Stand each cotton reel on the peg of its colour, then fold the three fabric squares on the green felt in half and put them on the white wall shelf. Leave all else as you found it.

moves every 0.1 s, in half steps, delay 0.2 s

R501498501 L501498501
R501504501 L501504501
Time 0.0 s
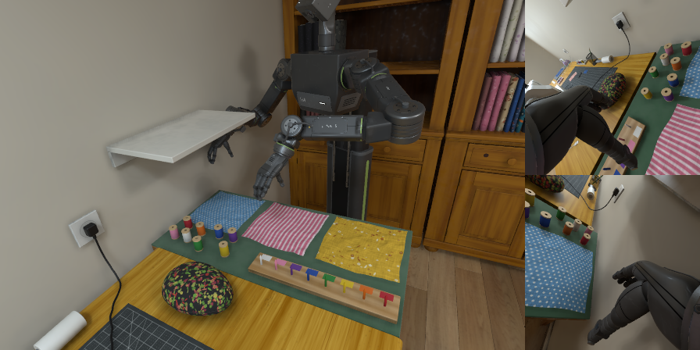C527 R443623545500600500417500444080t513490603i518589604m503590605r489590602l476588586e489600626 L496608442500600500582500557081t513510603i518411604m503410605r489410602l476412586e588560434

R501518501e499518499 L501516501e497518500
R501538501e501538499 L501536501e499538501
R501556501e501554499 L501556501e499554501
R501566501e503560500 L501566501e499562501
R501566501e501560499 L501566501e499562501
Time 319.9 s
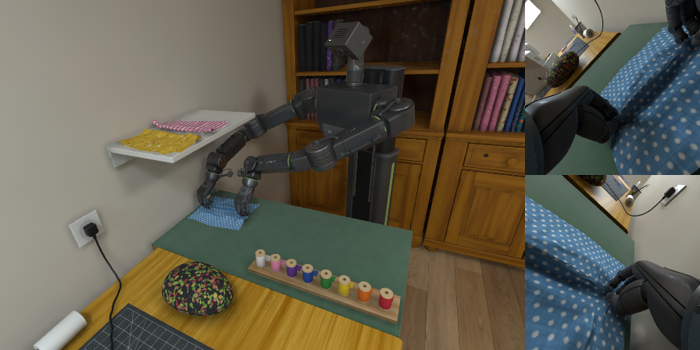C527 R427664514500600499439500421000t514543599i518553604m502545604r490545602l477547592e481604593 L465663495500600500554501584000t513459600i519453606m503454603r490458602l477457592e543599480

Lt505474483
Lm501508497l500501500
Rt504524484m502489495 Li497528486r500501500
Rt504524483m502488494 Lt505473482
Rr500499500l500499500 Ll500501500
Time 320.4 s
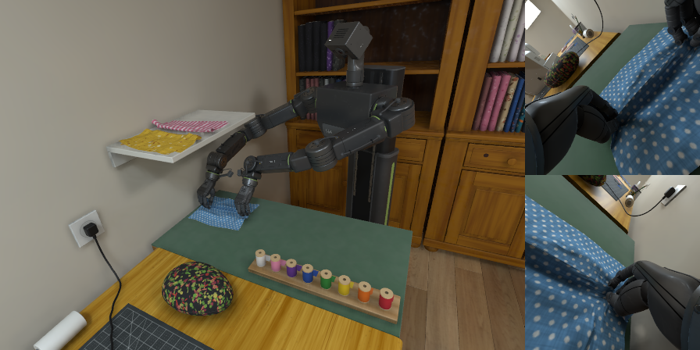C527 R427664514500600499439500421000t514543599i520551604m502545605r490544602l477546592e481604593 L465663495500600500554501584000t513460600i518453607m503455604r490460603l477458592e543599480

Rt504525483i496481492 Lt505472482m501508496r500501500
hold
hold
Ri501479491 Lm502508496
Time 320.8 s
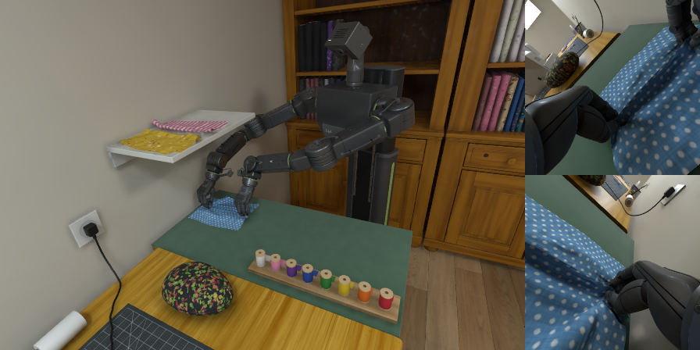C527 R427664514500600499439500421000t517544599i517553605m506543604r490543602l477545592e481604593 L465663495500600500554501584000t513460601i518453607m502455604r490460603l476459592e543599480

Lt505472481i496529485
Ll500501500
hold
Rm498494497 Li496529485
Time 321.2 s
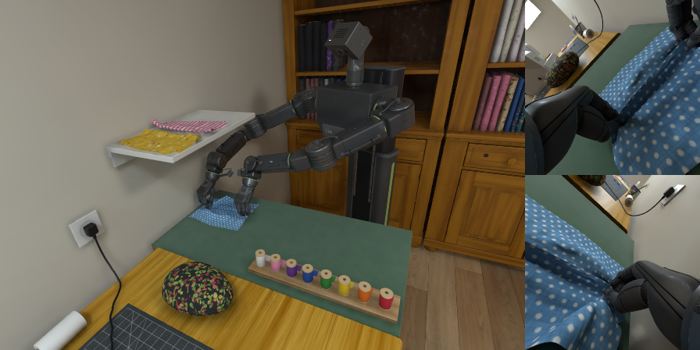C527 R427663514500600499439499421000t519545599i519553605m506539603r490543602l477545592e481604593 L465663495500600500554501584000t513460601i519453607m503455604r490461603l476459592e543599480

Rr500499500l500499500
hold
hold
hold
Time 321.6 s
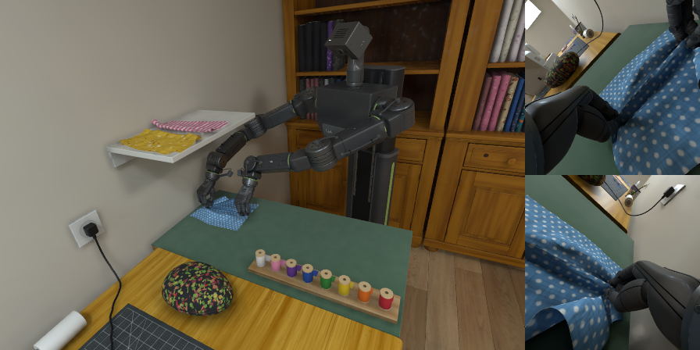C527 R427663514500600499439499421000t519546599i520553605m505537602r490543602l477544592e481604593 L465663495500600500554501584000t513460601i519453607m504455604r490461603l476460592e543599480

hold
hold
hold
hold
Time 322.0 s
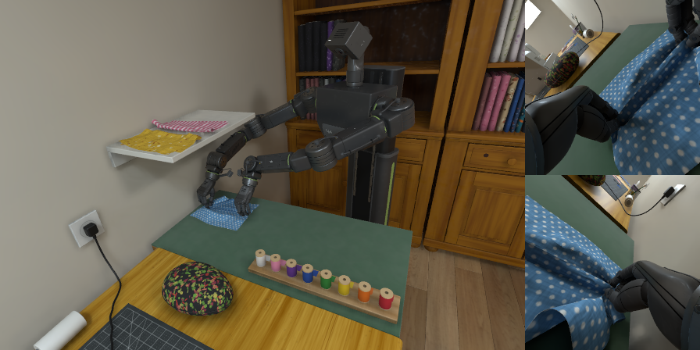C527 R427663514500600499439499421000t519546599i520553605m505537602r490542602l477544592e481604593 L465663495500600500554501584000t513460601i519453607m504455604r490461603l476460592e543599480

R503502500 L501504499
R504496499 L501498499
R504488499 L501490499500502500500
R506476500 L504480499500504500500
R506462500 L506466497
R506452503i496478490 L506454497499504501500e498472480
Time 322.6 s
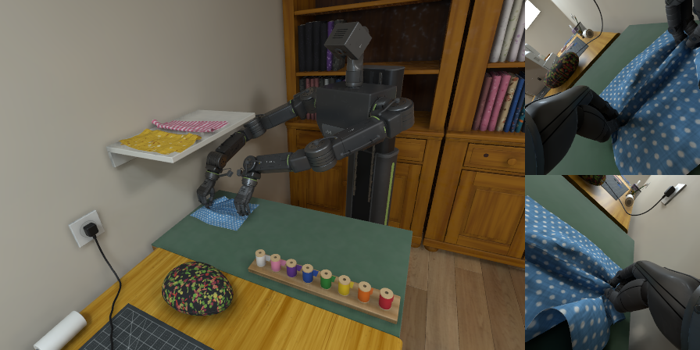C527 R427663514501600500439500421000t519546599i521553605m505537602r490542602l477544592e481604594 L464663495500600500554500584000t513460601i519453607m504455604r490461603l476460592e543599480

R507446502499502501500 L506446497499506501500e494456479
R506444503 L507444499e492444477
R508442503 L507444499500506500500e494444479
R508442503 L508444500500506500500e494444481
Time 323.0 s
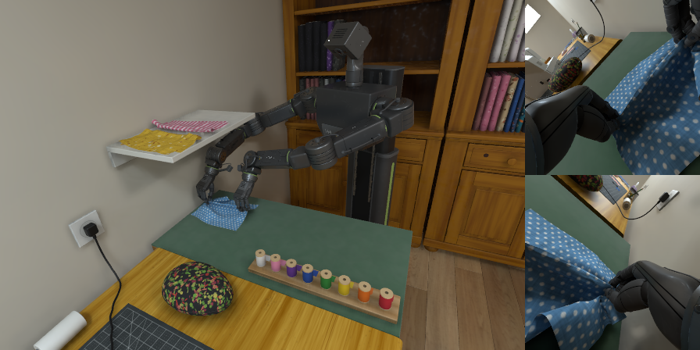C527 R427656514500600499439500421000t519547599i519553605m505536602r490542602l477544592e481601595 L465656494499600499556501583000t513460601i519453607m504455604r490461603l476460592e542595476

R510440505500500503500m499496498 L510442502500506500500e495442483
R511442506 L511442503499506501500e496444484
R512442508 L514442506499506501500e498442486
R515444513499502501500 L518446511500506500500e498440491
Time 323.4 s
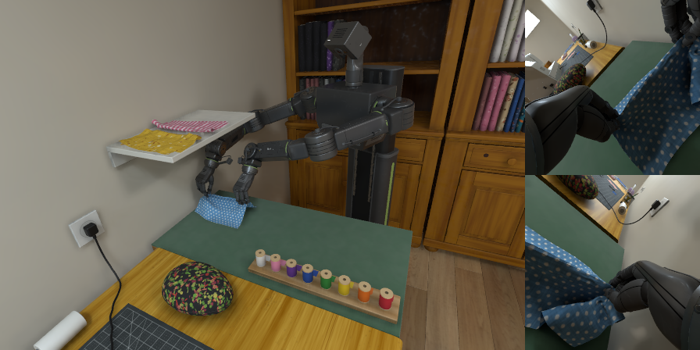C527 R428648515500600499438499421000t519547599i519553605m505536602r490542602l477544592e480598598 L466648495499600499559501581000t513460601i519453607m504455604r490461603l476460592e542586472

R520450519 L522450521500506500500e496442496
R524454527e501490521 L526456528499508499500e499446501
R528464534e507484540 L528466534e497454506
R528472537499500501500 L530474535499506499500e497458511
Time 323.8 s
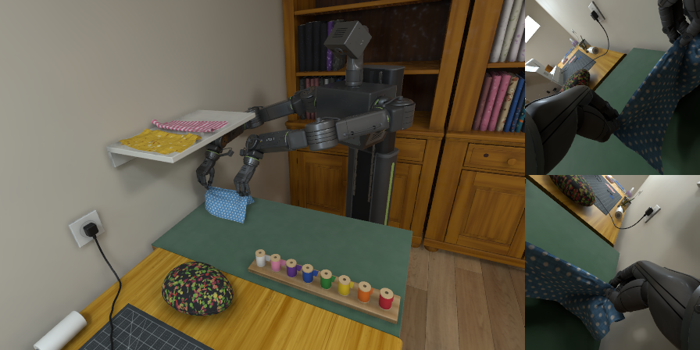C527 R430640517499600498438498422000t519547599i519553605m505536602r490542602l477544592e480594602 L468640496498600499561502579000t513460601i519453607m504455604r490461603l476460592e541577470

R527482535 L525482534500504500500e498470510
R524488532 L523488531500504500500e498478510
R519492526 L519492523500504500500e498482510
R515494519 L516494518
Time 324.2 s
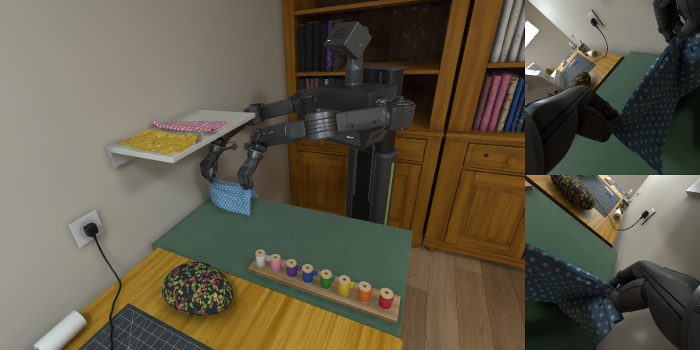C527 R434636522498600498438497422000t519547599i519553605m505536602r490542602l477544592e481592608 L472636502498600498564503577000t513460601i519453607m504455604r490461603l476460592e541570471

hold
R505496506
hold
hold
